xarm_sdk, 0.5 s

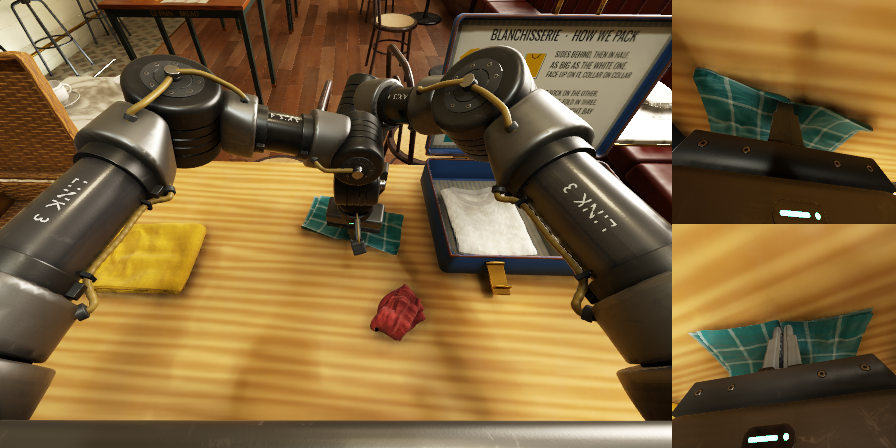R 603 -58 16, -20 4 -98, -19 -98 0, 2. L 518 -42 15, 21 -4 -98, 19 98 0, 0. Base. Head 0 52. Camera 124 0 559, 61 0 -79, 0 -100 0
right.set_servo_cartesian([603.5, -57.8, 15.6, 179.8, 11.9, -11.1])
right.set_gripper_position(16)
left.set_servo_cartesian([517.6, -42.5, 15.2, 180.0, 12.1, 168.8])
left.set_gripper_position(0)
base.move(0.0, 0.0, 0.0)
head.move(0.1, 52.1)

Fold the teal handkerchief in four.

right.set_servo_cartesian([603.7, -58.0, 14.7, 179.8, 11.9, -11.1])
right.set_gripper_position(236)
left.set_servo_cartesian([515.0, -40.7, 23.3, 180.0, 16.6, 167.1])
left.set_gripper_position(162)
